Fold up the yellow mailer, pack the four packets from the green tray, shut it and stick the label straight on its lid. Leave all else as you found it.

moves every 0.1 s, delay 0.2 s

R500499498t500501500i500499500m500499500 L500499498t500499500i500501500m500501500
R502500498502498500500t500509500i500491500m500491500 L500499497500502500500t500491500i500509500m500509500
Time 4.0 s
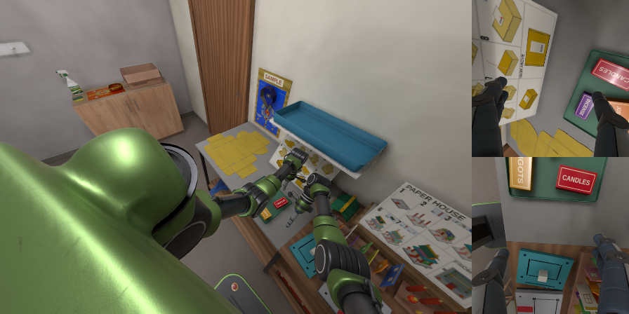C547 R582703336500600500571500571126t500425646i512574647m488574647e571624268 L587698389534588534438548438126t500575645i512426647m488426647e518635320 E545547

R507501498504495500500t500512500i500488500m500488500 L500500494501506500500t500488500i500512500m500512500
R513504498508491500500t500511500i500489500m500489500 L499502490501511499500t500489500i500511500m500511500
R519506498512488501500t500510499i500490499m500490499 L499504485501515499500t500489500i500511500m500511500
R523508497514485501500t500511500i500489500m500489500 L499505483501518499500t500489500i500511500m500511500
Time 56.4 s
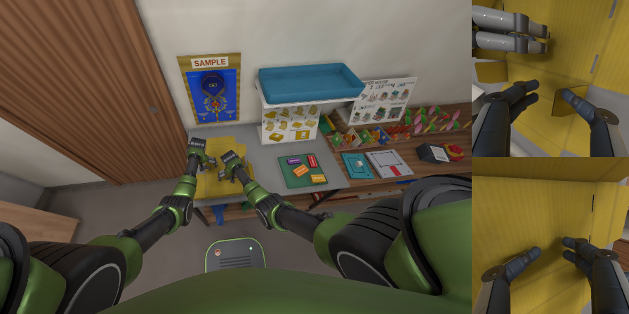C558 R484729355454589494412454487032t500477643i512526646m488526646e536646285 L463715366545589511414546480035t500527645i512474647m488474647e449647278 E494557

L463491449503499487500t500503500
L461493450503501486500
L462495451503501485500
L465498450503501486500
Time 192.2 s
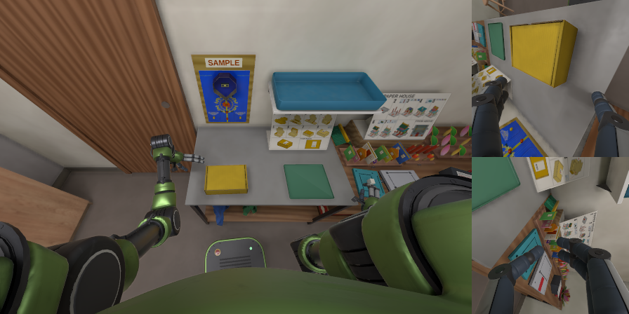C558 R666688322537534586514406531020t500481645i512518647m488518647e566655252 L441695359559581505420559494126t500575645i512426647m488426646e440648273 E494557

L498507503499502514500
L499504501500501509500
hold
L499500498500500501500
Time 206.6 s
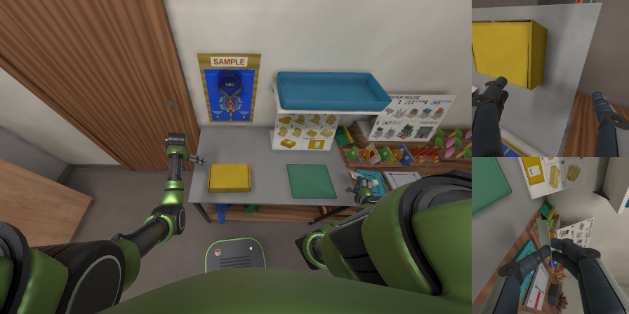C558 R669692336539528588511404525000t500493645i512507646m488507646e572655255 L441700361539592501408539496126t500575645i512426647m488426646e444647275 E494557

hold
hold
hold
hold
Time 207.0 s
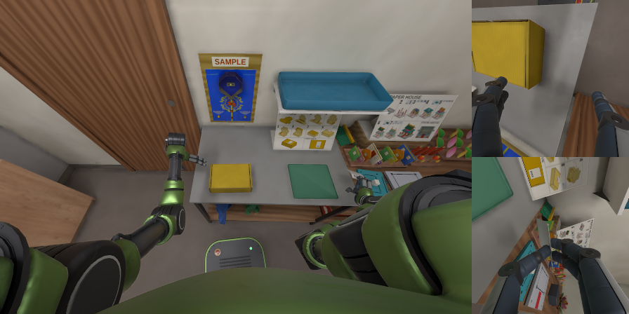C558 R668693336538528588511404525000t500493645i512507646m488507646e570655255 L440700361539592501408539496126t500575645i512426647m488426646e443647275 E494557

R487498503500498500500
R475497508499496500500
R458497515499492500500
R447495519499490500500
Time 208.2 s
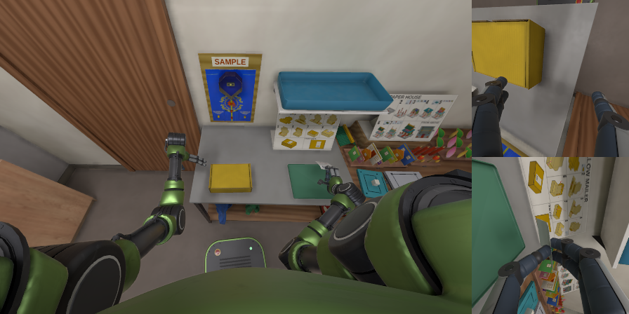C558 R624690353513532594504405532000t500494644i512507646m488507646e554656246 L440700361539592501408539496126t500575645i512426647m488426646e443647275 E494557

R437498519499491500500
R436499518499493500500
R435500516500495500500
R435502514500496500500
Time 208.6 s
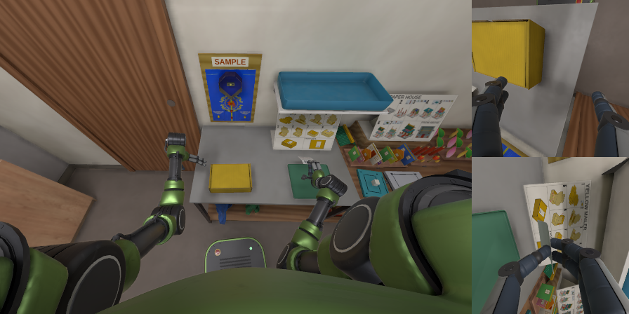C558 R598689361501534594500406534000t500494645i512507646m488507646e553655241 L440700361539592501408539496126t500575645i512426647m488426646e444647275 E494557

R435503511
R434504509
R434503505t500507497i500492497
R435503500
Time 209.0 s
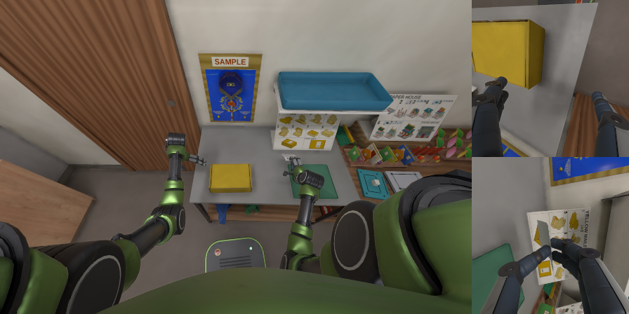C558 R577690366498534594499406534000t500494645i512507646m488507646e554655236 L440700361539592501408539496126t500575645i512426647m488426646e444647275 E494557

R435502494
R436502488
R436501483
R437501480
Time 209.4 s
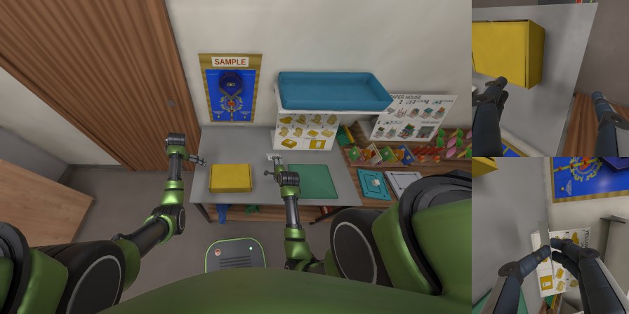C558 R553692365498534594499406534000t500493645i512506646m488507646e559654232 L440700361539592501408539496126t500575645i512426647m488426646e444647275 E494557

R438501478
R440502477
R442503477
R444504478
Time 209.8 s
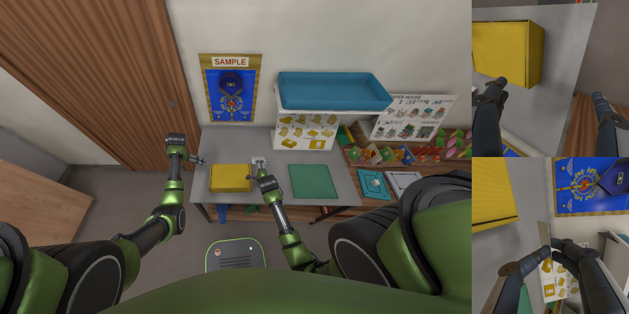C558 R530692359498534594499406534000t500493645i512506646m488507646e565654233 L440700361539592501408539496126t500575645i512426647m488426646e444647275 E494557

R446505478
R449505479
R457504482
R468503486
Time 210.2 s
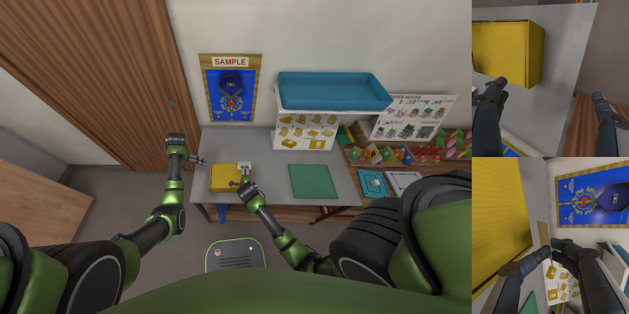C558 R510694350498534594499406534000t500493645i512506646m488507646e566655239 L440700361539592501408539496126t500575645i512426647m488426646e444647275 E494557

R481501492
hold
hold
hold
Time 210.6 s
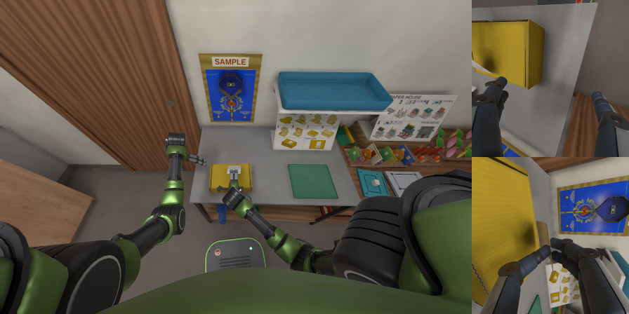C558 R499695346498534594499406534000t500493645i512506646m488507646e565655242 L441700361539592501408539496126t500575645i512426647m488426646e444647275 E494557

hold
hold
R501500499 L501499499
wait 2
R501502500500499500500 L509500500500500501500
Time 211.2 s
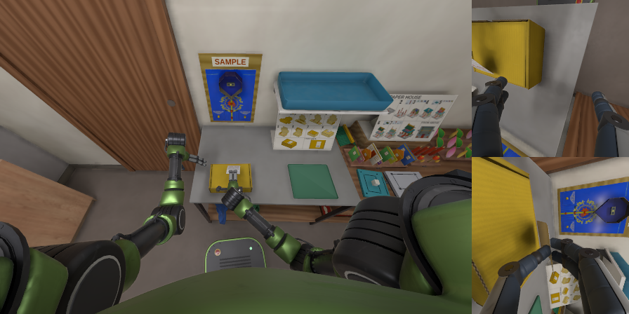C558 R499695346498534594499406534000t500493645i512506646m488507646e565655242 L441700361539592501408539496126t500575645i512426647m488426646e444647275 E494557

R501504499500498500500 L518502500500500503500
R501507499500497500500 L531503501500501505500
R501509498500496501500 L539504501500501506500
R501511498499496501500 L545505502500501507500
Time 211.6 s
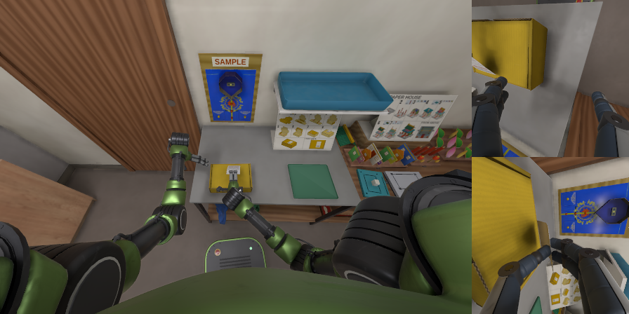C558 R499697346496534594498406534000t500493645i512506646m488507646e565655241 L446700361536593501407536497126t500575645i512426647m488426646e446648275 E494557

R501512497498497500500 L546505502500500507500
R501511496497499500500 L545505502500500507500
R501511496496500499500 L543506502500501507500
R500510495496500500500 L538509501500501506500
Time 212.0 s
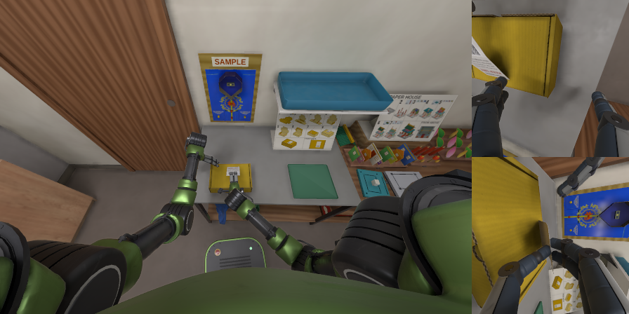C558 R499701345492536593497407536000t500493645i512506646m488507646e565655241 L462703363528596500404528497126t500575645i512426647m488426646e453647277 E494557

R500510494495500500500 L532511499500501505500
R500510494494500500500 L523515497501500504500
R500510494494500499500 L516518495501500504500
R499508495495500499500 L509520495
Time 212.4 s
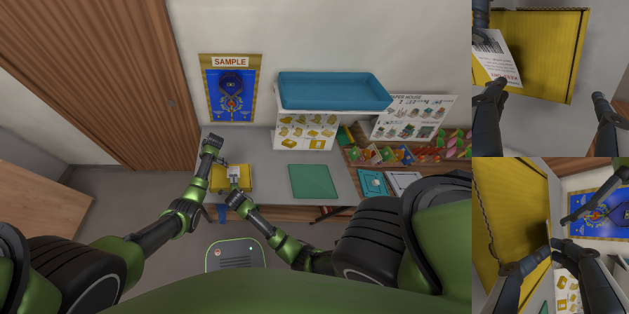C558 R499705344492542591497409542000t500493645i512506646m488507646e565655241 L474707363520598500402520498126t500575645i512426647m488426646e458645279 E494557

R499505496496500499500 L506520496500500502500
R499502498 L503519497
R500501499 L501517498
L500513499
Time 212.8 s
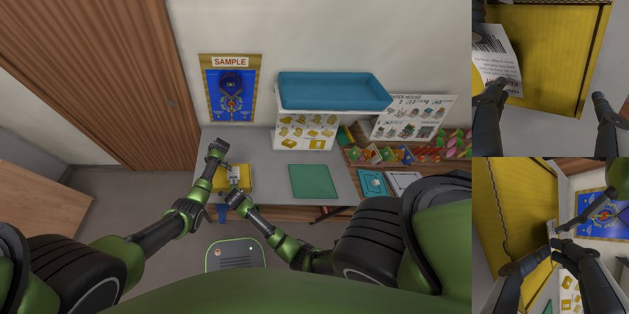C558 R499708343493547588496412546000t500493645i512506646m488507646e564655242 L477714362517598500402517498126t500575645i512426647m488426646e460644280 E494557

Rt500505498i500494497m500494498 L500509499
Rt500502499i500498499m500498499 L500508498
Rt500499500i500501500m500501500
Rt500498500i500502500m500502500 Li500503501m500503502
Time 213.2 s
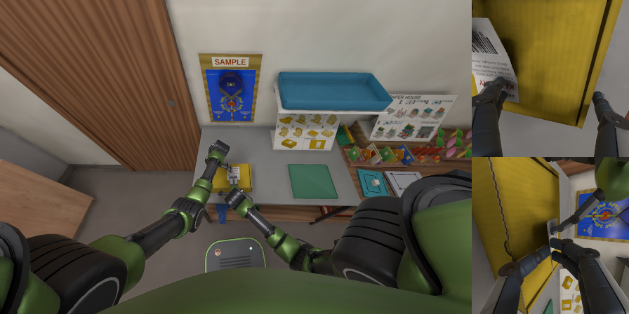C558 R500708343493547588496412547000t500493645i512506646m488507647e564655243 L477717362519598501402519498126t500575645i512424646m488424645e460644280 E494557

Rt500497500i500504500m500504500
Rt500495500i500505500m500505500 Li500504501m500504502
Rt500492500i500507500m500506500 Li500504502m500505502
Rt500492500m500505500 Li500505502
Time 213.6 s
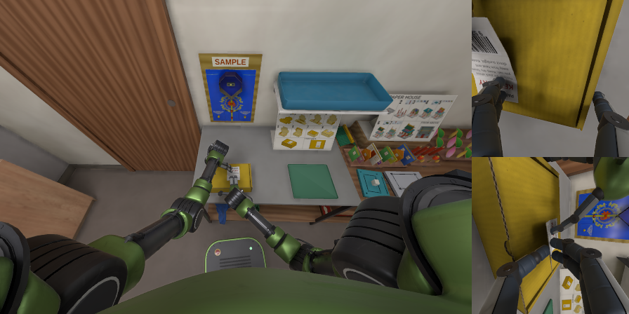C558 R500708343493547588496412547004t500489645i512510646m488511647e564655243 L477717362521598501402521498126t500575645i512424645m488424646e460645280 E494557

Rt500493500 Lm500506502
Rt500495501 Li500505502
Li500505502m500506503
Li500506502m500506503
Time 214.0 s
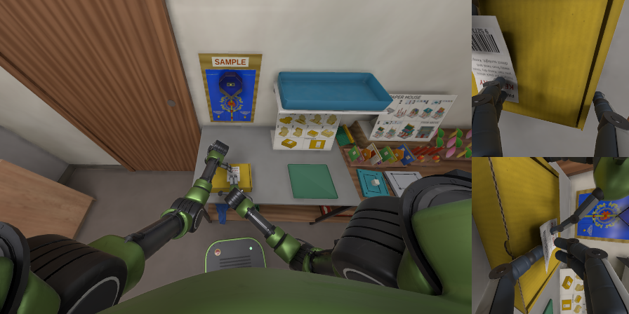C558 R499708343493547588496412547016t500481645i512515646m488515647e564655243 L477717362521598501402521498126t500575645i512424646m488424646e460645280 E494557

hold
Rt500501500 Lm500507503
Li500506503
R500499498t500502500
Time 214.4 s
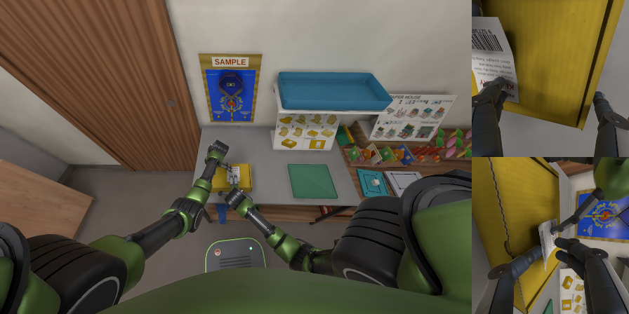C558 R499708343493547588496412547017t500480646i512515646m488515647e564655243 L477717362521598501402521498126t500575645i512425646m488424646e460645280 E494557

R500499496t500502500 Lm500508503
R500499494t500502500 Li500507503
R501499492
R501499489t500503499 L500506498m500508503
